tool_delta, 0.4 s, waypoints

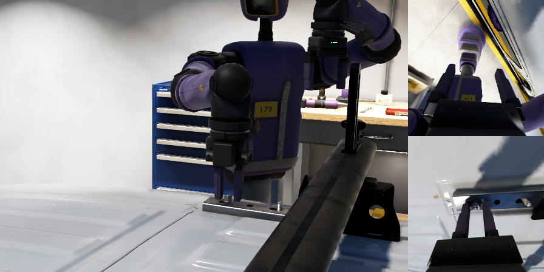R 45 261 842, 0 100 0, 95 0 -31, 21. L 246 104 1082, 0 100 0, -91 0 -41, 68. Camera 1295, 0 20 98, 100 -2 0

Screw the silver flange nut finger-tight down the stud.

R500500500500500491479 L500500500
